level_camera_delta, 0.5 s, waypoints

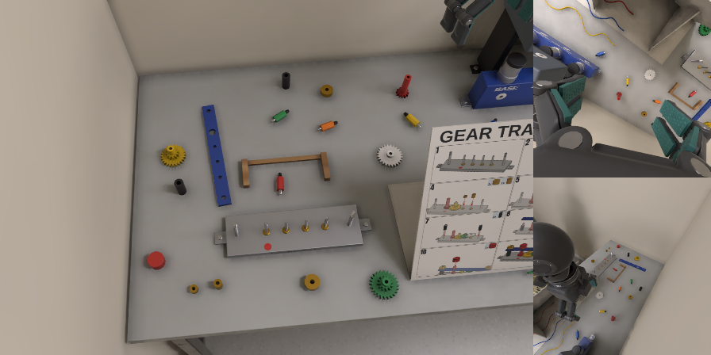R 333 541 554, 1 100 -1, -93 0 -38, 110. Camera 829, -2 89 46, 100 2 0

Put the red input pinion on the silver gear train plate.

R451554584501504501419
